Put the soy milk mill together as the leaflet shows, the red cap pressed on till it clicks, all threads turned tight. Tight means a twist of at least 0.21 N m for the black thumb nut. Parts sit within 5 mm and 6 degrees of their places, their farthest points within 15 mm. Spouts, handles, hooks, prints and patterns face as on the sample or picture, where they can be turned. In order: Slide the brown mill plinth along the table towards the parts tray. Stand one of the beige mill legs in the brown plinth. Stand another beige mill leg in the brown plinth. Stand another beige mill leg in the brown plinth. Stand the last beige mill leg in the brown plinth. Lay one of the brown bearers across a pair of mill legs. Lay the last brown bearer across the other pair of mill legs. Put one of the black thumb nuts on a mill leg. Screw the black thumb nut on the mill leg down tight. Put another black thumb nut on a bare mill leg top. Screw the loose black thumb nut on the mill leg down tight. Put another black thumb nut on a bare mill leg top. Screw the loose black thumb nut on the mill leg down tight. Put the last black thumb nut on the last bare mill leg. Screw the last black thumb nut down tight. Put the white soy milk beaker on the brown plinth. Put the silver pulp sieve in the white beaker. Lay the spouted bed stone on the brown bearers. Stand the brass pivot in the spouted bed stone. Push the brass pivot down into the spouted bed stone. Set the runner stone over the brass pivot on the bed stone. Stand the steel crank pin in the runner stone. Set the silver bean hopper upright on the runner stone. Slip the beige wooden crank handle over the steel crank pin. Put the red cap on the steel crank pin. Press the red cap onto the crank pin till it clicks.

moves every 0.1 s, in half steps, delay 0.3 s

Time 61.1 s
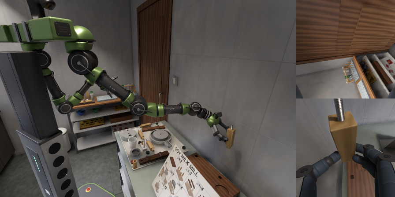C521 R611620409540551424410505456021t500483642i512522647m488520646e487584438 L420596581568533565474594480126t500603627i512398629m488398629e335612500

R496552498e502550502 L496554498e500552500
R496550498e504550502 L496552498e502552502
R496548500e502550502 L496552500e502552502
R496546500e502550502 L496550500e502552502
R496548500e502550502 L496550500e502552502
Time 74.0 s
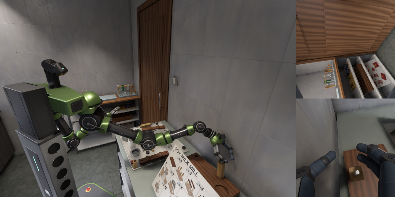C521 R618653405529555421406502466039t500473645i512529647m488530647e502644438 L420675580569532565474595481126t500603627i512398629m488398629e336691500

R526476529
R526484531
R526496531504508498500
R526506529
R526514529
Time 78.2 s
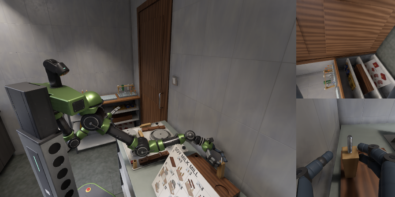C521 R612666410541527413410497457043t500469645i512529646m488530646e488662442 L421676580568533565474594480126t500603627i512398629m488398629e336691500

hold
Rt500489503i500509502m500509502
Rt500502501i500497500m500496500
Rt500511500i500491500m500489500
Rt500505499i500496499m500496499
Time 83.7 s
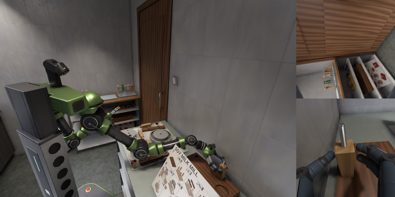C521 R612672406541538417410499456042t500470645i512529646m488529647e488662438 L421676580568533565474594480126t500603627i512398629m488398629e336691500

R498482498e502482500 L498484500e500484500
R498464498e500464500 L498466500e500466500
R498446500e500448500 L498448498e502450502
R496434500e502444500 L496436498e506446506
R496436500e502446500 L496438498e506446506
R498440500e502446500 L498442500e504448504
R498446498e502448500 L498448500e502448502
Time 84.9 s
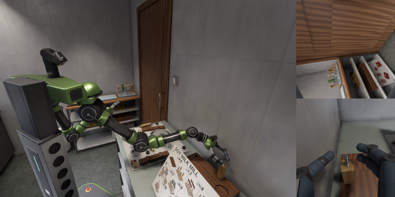C521 R613653406541538417410499456042t500470645i512529646m488529647e489644438 L421657581568533565473594480126t500603627i512398629m488398629e336673500

hold
hold
hold
hold
L496498500
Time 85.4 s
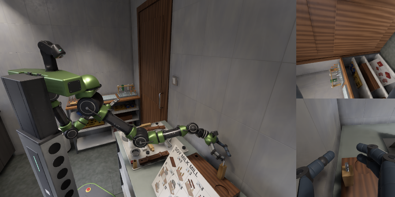C521 R612649406541538417410499456042t500470645i512529646m488529647e488639438 L421653580568533565473594480126t500603627i512398629m488398629e335668499

R494492502
R489484513
R482474529
R471464550
R462460566500498500500t500501500i500499500m500499500
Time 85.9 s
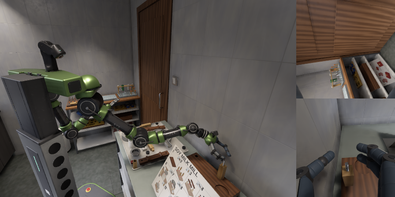C521 R612648407541538417410499456042t500470645i512529646m488529647e488639439 L421653580568533565474594480126t500603627i512398629m488398629e335668499

R452466577502494506500t500507498i500495499m500495499
R445476583505490514500t500502500i500499500m500498500
R433490592509486521500t500500501
R426496605512482527500t500497501
R418502611512478531500m500501500
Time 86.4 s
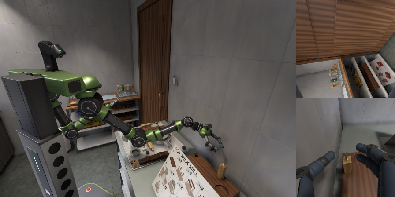C521 R604642420542540419412496453035t500474644i512526646m488526646e483643444 L421653581568533565474594480126t500603627i512398629m488398629e335668499

R417502613512476533500
R417506613514476535500
R416506611514476535500
R416508611514476535500
R416510611514476535500
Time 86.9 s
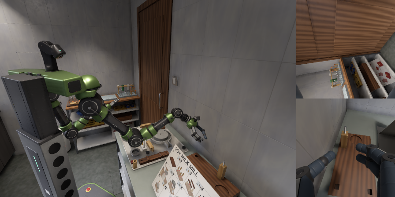C521 R588643444544556430423483439039t500471645i512527646m488527646e476648451 L421653581568533565474594480126t500603627i512398629m488398629e335668499

R417510613514476535500
R417512613514476537500
R416512611514476537500
R418514611514476537500
R418516611516476537500
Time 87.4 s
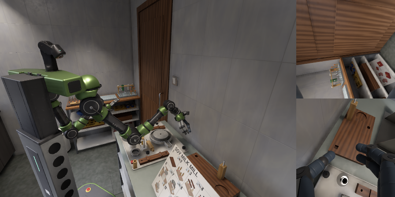C521 R571646468539573444442472424039t500471645i512527646m488527646e473648458 L421653581568533565474594480126t500603627i512398629m488398629e335668499

R418516611516476537500
R418518611516476537500
R418518611514474535500
R418520611514474535500
R418522611514474535500
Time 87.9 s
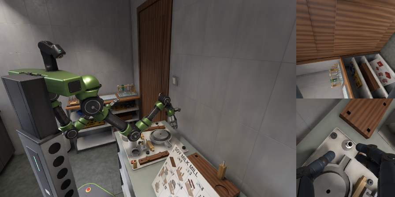C521 R551650495525588460468468411039t500471645i512527646m488527646e472646465 L421653581568533565474594480126t500603627i512398629m488398629e335668499

R418522609514476537500
R418524609516476537500
R420526609516476537500
R420530609516476535500
R420530609514474535500
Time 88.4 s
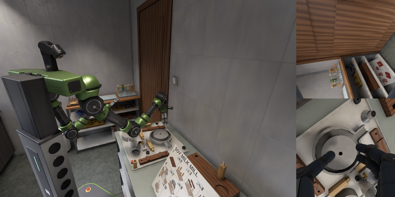C521 R534656520506596472493472404039t500471645i512527646m488527646e471643473 L421653581568533565474594480126t500603627i512398629m488398629e335668499

R420534609514474535500
R422538607514474535500
R422542607516476535500
R424548605516478533500
R428554598516478531500
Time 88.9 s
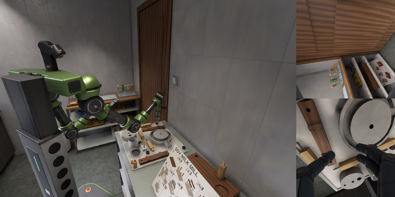C521 R519663541487597480516482403039t500471645i512527646m488527646e470639481 L421653581568533565474594480126t500603627i512398629m488398629e335668499

R435562588514480527500
R448564569511484523500
R467556544507490516500
R481544521
R492524508
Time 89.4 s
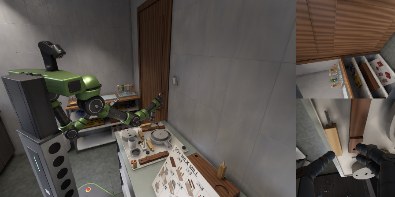C521 R503676563467593486534498406039t500471645i512527646m488527646e469631490 L420653581568533565474594480126t500603627i512398629m488398629e335668499

hold
L498498498
R498498498
hold
R498502498
R498512500
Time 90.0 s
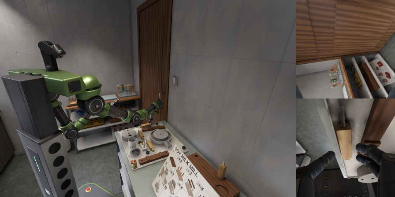C521 R502681565465593486535500407039t500471645i512527646m488528646e470629491 L420653581568533565474594480126t500603627i512398629m488398629e335668499

R500528502502500500500
R500542504
R500548502
R498544500
R498534496500500500500t500505500i500495500m500495500
R498518494i500491500
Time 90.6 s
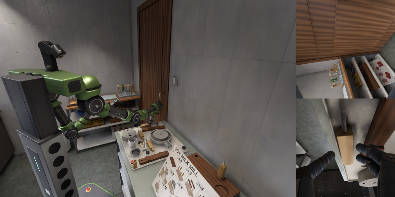C521 R502688566465593487536500407039t500471645i512527646m488528646e470628492 L421652581568533565474594480126t500603627i512398629m488398629e335668499

R500506492t500505500i500496500
Rt500505500i500496500m500495500
Rt500505500i500496500m500495500
Rt500502500i500498500m500498500
Rt500516493i500489496m500489496
